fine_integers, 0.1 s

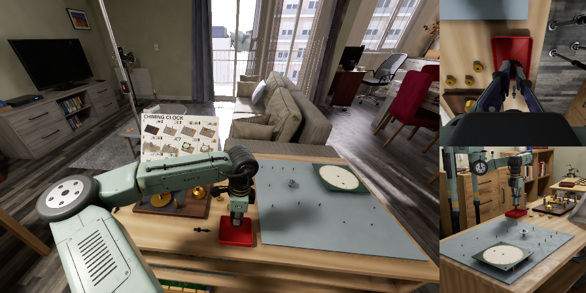R 555 -125 93, 0 -1 -100, -96 26 0, 10. Base. Camera 243 -14 606, 82 -13 -56, -16 -99 0
55531,-12456,9282,19043,-24933,70,1032,0,0,0

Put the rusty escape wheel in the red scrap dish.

55630,-12472,7582,19082,-24984,-24,801,-9,9,0
